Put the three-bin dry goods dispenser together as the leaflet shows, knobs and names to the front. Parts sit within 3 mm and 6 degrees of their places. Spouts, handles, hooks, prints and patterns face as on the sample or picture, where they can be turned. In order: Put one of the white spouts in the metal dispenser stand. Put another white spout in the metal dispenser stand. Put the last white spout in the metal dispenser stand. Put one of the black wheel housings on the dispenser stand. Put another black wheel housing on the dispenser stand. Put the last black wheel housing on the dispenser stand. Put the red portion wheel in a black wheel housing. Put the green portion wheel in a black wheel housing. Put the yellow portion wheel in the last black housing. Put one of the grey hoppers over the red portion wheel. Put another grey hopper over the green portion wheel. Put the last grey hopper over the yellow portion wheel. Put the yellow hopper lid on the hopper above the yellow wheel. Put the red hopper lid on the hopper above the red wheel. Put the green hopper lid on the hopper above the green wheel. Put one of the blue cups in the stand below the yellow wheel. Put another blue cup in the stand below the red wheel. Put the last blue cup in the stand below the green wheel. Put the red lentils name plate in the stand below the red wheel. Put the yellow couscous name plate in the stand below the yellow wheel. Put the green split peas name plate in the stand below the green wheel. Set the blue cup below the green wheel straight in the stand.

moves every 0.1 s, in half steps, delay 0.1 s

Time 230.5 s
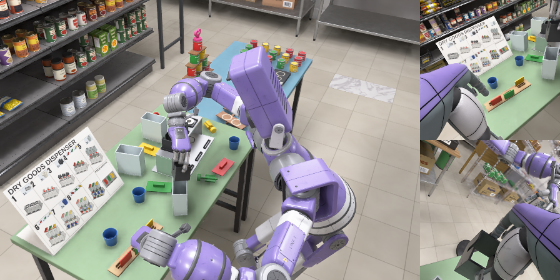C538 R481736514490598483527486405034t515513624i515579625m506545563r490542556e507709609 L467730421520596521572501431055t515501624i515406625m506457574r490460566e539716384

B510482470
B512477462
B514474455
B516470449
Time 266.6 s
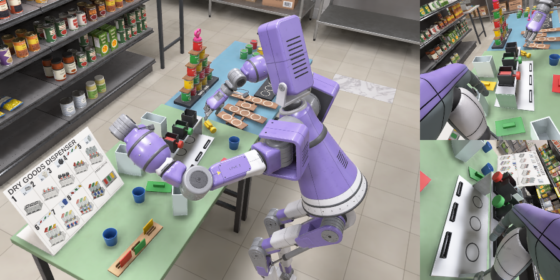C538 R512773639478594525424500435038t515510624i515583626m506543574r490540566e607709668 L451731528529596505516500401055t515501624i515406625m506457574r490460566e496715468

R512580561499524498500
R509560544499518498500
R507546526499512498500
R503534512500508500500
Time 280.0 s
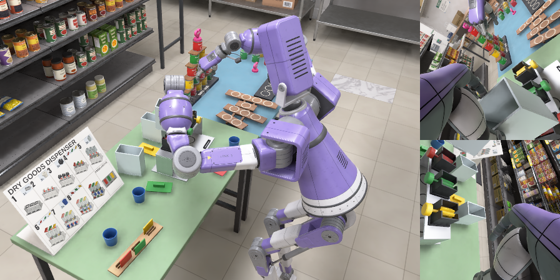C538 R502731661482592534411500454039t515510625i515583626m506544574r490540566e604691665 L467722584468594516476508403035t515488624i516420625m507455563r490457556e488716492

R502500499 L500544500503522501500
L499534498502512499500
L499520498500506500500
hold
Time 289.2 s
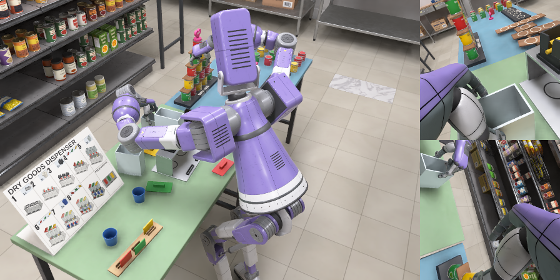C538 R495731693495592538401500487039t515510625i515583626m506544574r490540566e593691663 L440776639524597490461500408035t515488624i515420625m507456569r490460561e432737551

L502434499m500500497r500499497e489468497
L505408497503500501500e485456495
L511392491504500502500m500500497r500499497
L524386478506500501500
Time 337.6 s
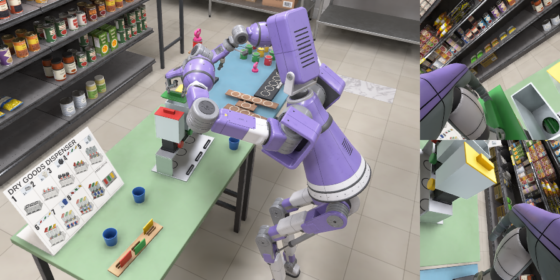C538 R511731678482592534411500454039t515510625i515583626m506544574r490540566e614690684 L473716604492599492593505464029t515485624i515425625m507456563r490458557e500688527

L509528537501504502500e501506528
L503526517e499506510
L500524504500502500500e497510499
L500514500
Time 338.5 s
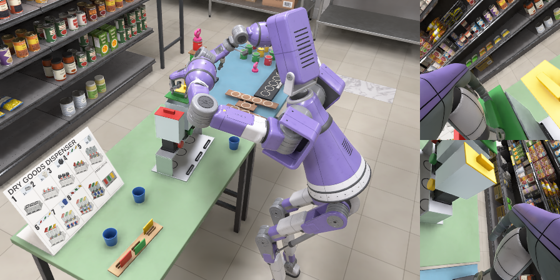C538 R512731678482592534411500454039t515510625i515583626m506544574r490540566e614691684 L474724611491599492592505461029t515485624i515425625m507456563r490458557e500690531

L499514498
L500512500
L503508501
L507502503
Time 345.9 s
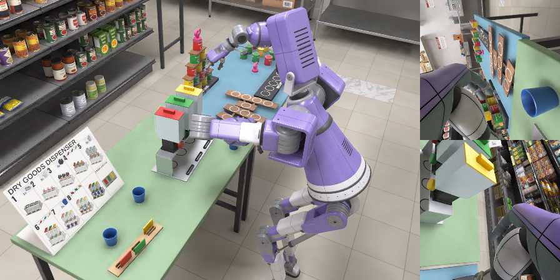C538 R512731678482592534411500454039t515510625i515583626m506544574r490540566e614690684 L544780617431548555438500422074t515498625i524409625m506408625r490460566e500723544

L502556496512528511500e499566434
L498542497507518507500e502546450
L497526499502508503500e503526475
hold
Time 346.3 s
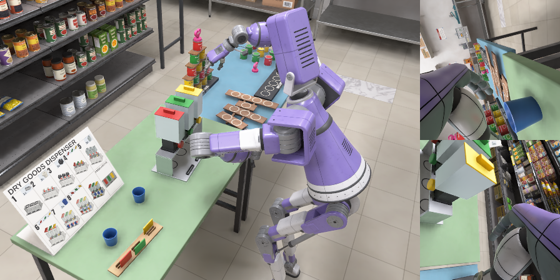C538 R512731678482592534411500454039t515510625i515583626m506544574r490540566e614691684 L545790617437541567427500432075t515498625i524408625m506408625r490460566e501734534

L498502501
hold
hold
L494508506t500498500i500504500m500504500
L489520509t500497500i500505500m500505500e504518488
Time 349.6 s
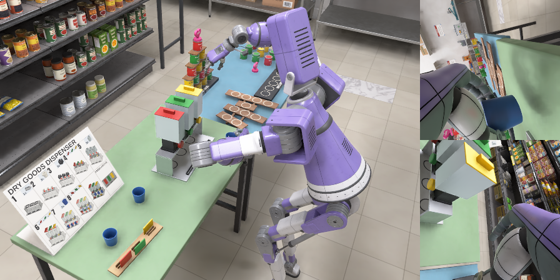C538 R512731678482592534411500454039t515510625i515583626m506544574r490540566e614691684 L531789621434541563431500428045t515488624i523429625m507428625r490458556e500735526

L410478499500488500500e488460465
L411486504500488500500e492470472
L417500511500490500500e496484486
L430516520501490502500
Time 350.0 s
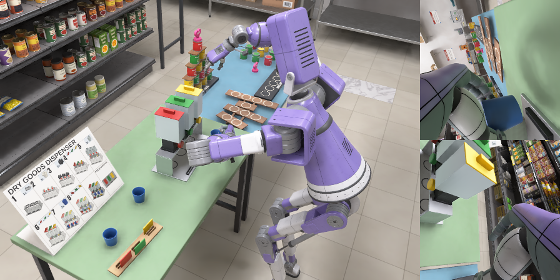C538 R512731678482592534411500454039t515510625i515583626m506544574r490540566e614691684 L514787622430541558436500423045t515488624i523429625m507428625r490458556e498728520

L448522518501492502500
L470516512500496500500
L484508508
hold
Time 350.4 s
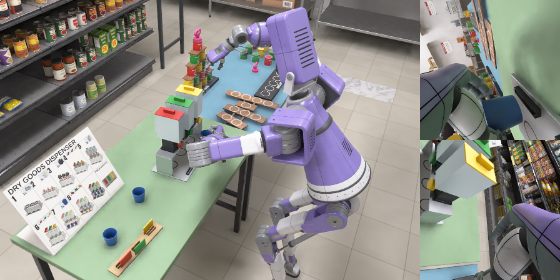C538 R512731678482592534411500454039t515510625i515583626m506544574r490540566e614691684 L505791625427541555439500420045t515488624i523429625m507428625r490458556e499730521

hold
hold
L488502507499500498500
L473502517e498488515
L455504523497500499500e498490515
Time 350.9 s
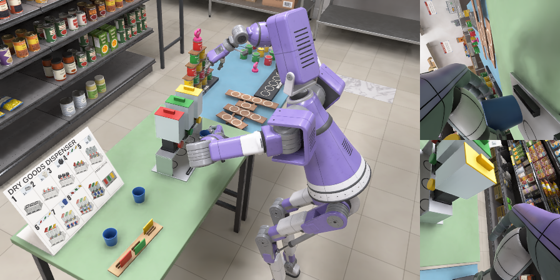C538 R512731678482592534411500454039t515510625i515583626m506544574r490540566e614691684 L503791626428541555439500420045t515488624i523429625m507428625r490458556e499729523

L442506524e501500509
L442508524t500482498i500508499r500499500e503506508
L445510522e504512510
L458514516e504516510
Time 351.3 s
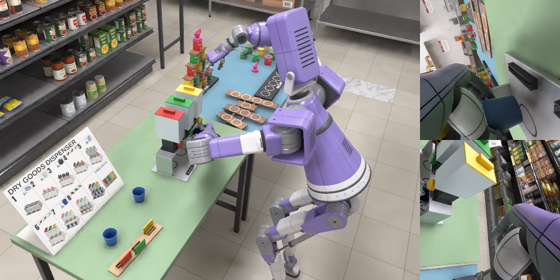C538 R512731678482592534411500454039t515510625i515583626m506544574r490540566e614690684 L490793632428542555439499421045t515488624i524429625m507428625r490457556e499731525

L471516511e504516507
L485512507
L495512503
hold
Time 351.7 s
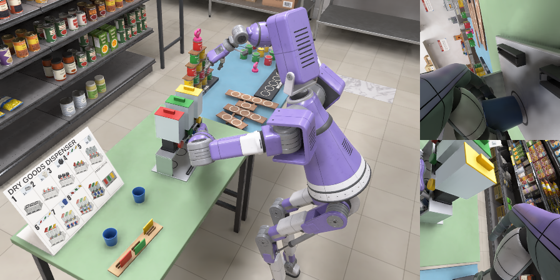C538 R512731678482592534411500454039t515510625i515583626m506544574r490540566e614690684 L486795633428542555439499421045t515488624i524429625m507428625r490457556e500734526

L500502500
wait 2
L500502500t501491499i499504499m500505499
Lt500499500i500501500m500501500
L500502500t500501500i500499500m500499500
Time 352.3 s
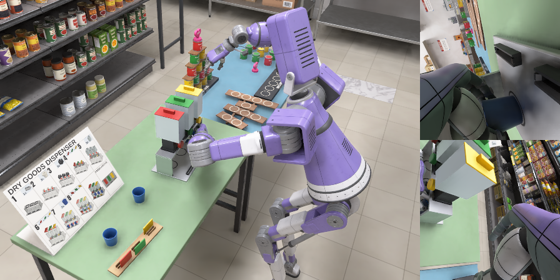C538 R512731678482592534411500454039t515510625i515583626m506544574r490540566e614690684 L486796634428542555439499420046t515489624i524429625m507427625r490457556e500734526

Lt500501500i500498500m500498500
Lt500501500i500497500m500498500
L502500499t500502500i500497500m500497500
L509500495t500507500i500488500m500490500r500501504
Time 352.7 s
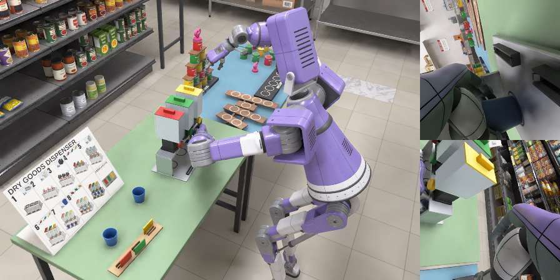C538 R512731678482592534411500454039t515510625i515583626m506544574r490540566e614691684 L486796633428542555439499421051t515491624i524426626m507425625r490457556e500734526

L516498488t500508500i500486500m500487500r500502506
L533496477500498500500t500506500r500503507
L552494466500496500500t500501500r500501505
L568492453500490500500t500497500i499499500r500501504e497490480
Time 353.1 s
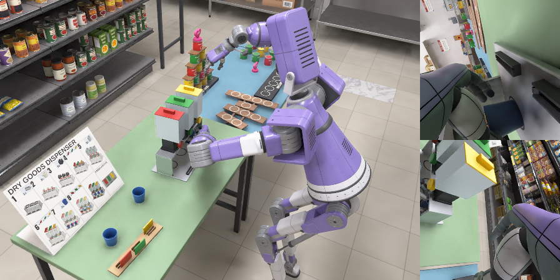C538 R511731678482592534411500454039t515510625i515583626m506544574r490540566e614691684 L491796630427542554440499420071t515498625i524412626m507413625r490460563e500733523

L574490445500486500500e498496482
L562492433500482500500e503506470
L547494419500480500500e508514455
L527496399501476502500e511514434
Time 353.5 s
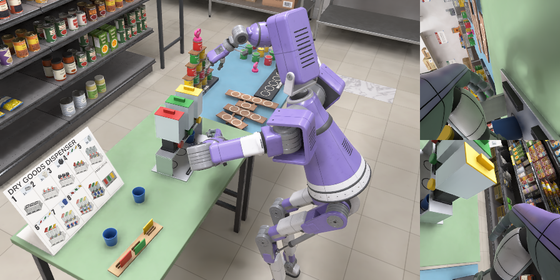C538 R512731678482592534411500454039t515510625i515583626m506544574r490540566e614690684 L506794616422542545450500414068t515495624i523412626m507412625r490460566e500734516

L513498381501474502500e516512415
L500498378500474500500e530516392
L490498374500474500500
L482498377501474502500
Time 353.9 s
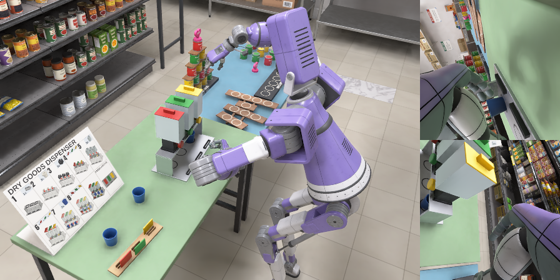C538 R512731678482592534411500454039t515510625i515583626m506544574r490540566e614691684 L508793586414542528469500405068t515495625i523412626m507412625r490460566e507736494

L473496380501474502500e555486388
L457492385498472501500e556472397
L444488391498472501500e551456415
L426482407501472502500e542454439
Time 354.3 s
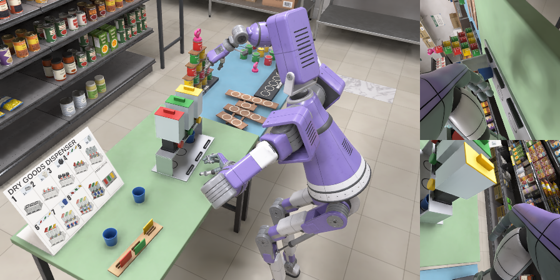C538 R512731678482592534411500454039t515510625i515583626m506544574r490540566e614691684 L501792563410542512487500401068t515495625i523412626m507412625r490460566e519730472

L408478420501470502500
L394474439500470500500
L389472458500472500500
L385470470500472500500
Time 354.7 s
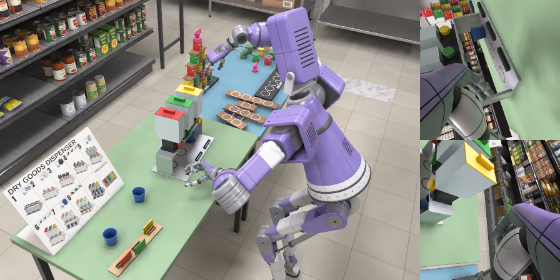C538 R512731678482592534411500454039t515510625i515583626m506544574r490540566e614691684 L480786546409541492509500400068t515495625i523412626m507412625r490460566e524722464

L380470478500474500500
L381474482498474501500
L393484486498476501500e466494533
L414494490500480500500e467496534
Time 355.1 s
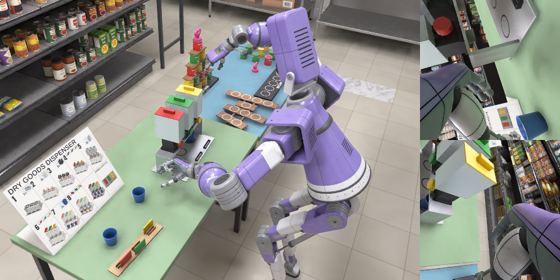C538 R512731678482592534411500454039t515510625i515583626m506544574r490540566e614690684 L454781540413541474529500404068t515495625i523412626m507412625r490460566e519720469

L436508492500482500500
L467530497501486502500
L489544502501490502500
L499542503500494500500
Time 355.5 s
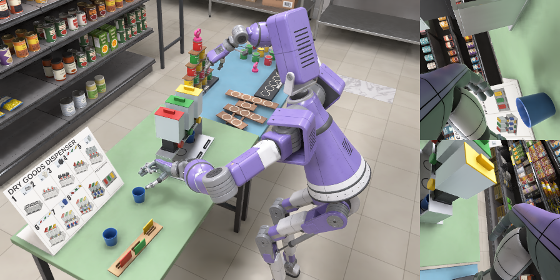C538 R512731678482592534411500454039t515510625i515583626m506544574r490540566e614690684 L443786538417541463541500409068t515495625i523412626m507412625r490460566e514723475

L501532502
L502516499
hold
L500500500
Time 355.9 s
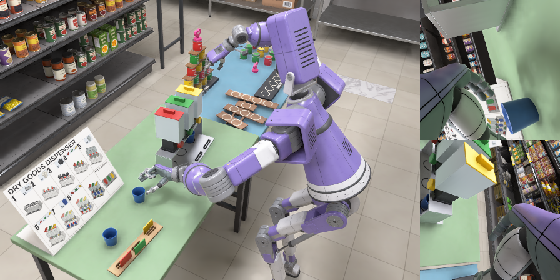C538 R512731678482592534411500454039t515510625i515583626m506544574r490540566e614690684 L443790538417541462542500409068t515495625i523412626m507412625r490460566e513725477

hold
L498502501t500498500i500502500m499503500
L494510499t500496500i500504500m499505500
L490518495t500496500
L480526491t500496500i500504500m500505500
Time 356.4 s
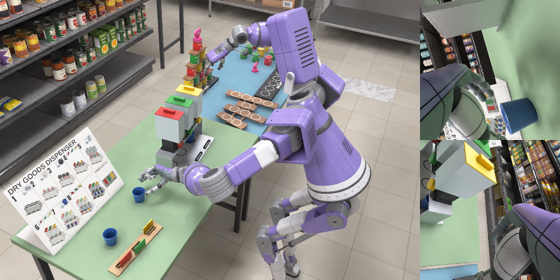C538 R512731678482592534411500454039t515510625i515583626m506544574r490540566e614690684 L442791538417541462542500409063t515493625i523415626m506415625r490460566e512726478

L477532489t500496500i500504500m500505500
L479528489t500496500i500504500m500505500
L484522493t500496500i500504500m500505500
Lt500496500i500505500m500505500
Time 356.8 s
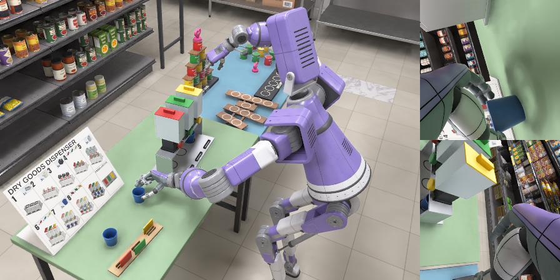C538 R512731678482592534411500454039t515510625i515583626m506544574r490540566e614690684 L437798536417541462542500409053t515488625i523419626m506421625r490460566e512729480

Lt500496500i500505500m500505500
Lt500501500i500505500m501500500
Li500505500m500499500
Li500506500
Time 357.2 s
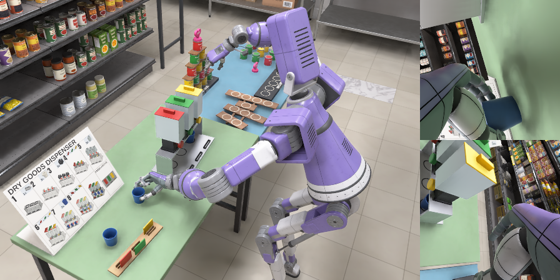C538 R512731678482592534411500454039t515510625i515583626m506544574r490540566e614690684 L437798536417541462542500409049t515488625i523425626m506423626r490460566e512729480

Lt501494499i500502499m500503499
Lt501487499i500503499m500506499r500499498
L500502500t501481498i499505499m500509498r500500497
L500500500i499507499e494494506
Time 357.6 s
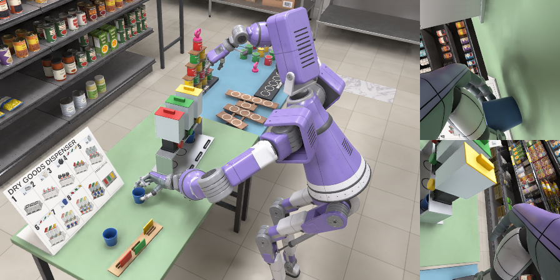C538 R512731678482592534411500454039t515510625i515583626m506544574r490540566e614690684 L437798536417541462542500409047t515486624i524426625m506424625r490460565e512729480

L500492500t501483498i499509499m500509498r500500497e497490499
L500482500r500500497
L506474501500502500500
L514472503500504500500r500499497
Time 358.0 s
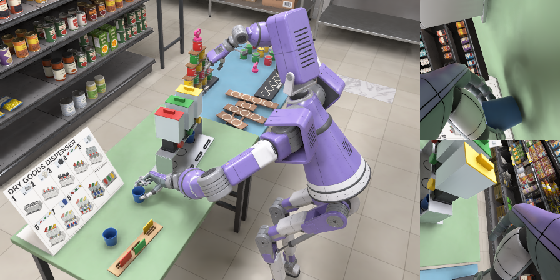C538 R511731678482592534411500454039t515510625i515583626m506544574r490540566e614691684 L437796535417541462542500409046t515486624i523426626m506425625r490460561e512727479

L537478510500508500500
L562486516500512500500
L586492525500516500500r500499498
L606492531500518500500
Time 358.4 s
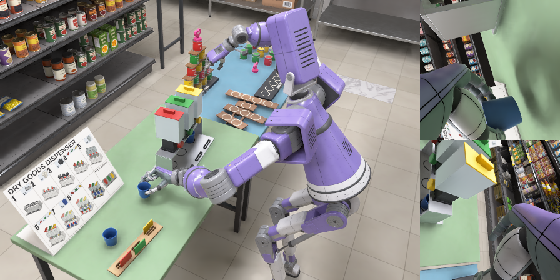C538 R512731678482592534411500454039t515510625i515583626m506544574r490540566e614691684 L447791539415541468535500406046t515486624i523426626m507425625r490459558e515725474

L619492532500520500500e516498483
L617494533498520501500r500499499
L618494538498520501500
L618494542500522500500
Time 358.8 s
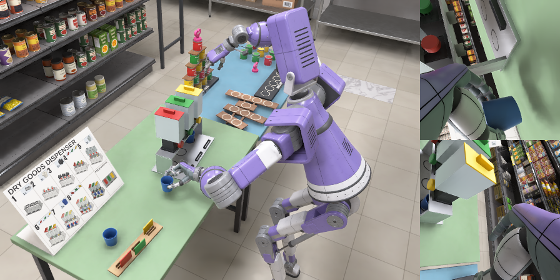C538 R512731678482592534411500454039t515510625i515583626m506544574r490540566e614690684 L473790547411541481520500402046t515486624i523426626m507425625r490458557e518726471

L609492550500522500500
L598490559500522500500e481528530
L566490565500520500500e474524542
L531490565500516500500e472518546
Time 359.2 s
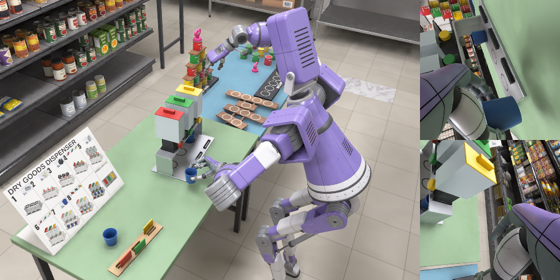C538 R512731678482592534411500454039t515510625i515583626m506544574r490540566e614690684 L496787561409541498502500400046t515486624i523426626m507425625r490457556e515732477

L502494572500516500500e471512548
L477500573500516500500e472502546
L460510558500514500500e478494533
L452520537502512499500
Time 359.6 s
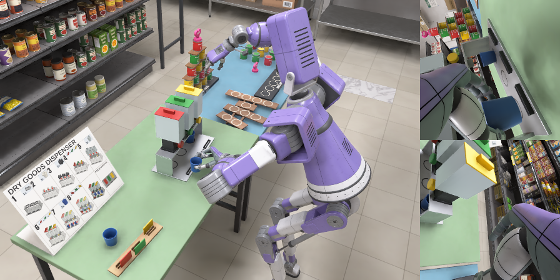C538 R512731678482592534411500454039t515510625i515583626m506544574r490540566e614690684 L494787575409540507492500400046t515486624i523426626m507425625r490457556e509733486

L460520520502508499500
L474512511500504500500
L487506506
hold
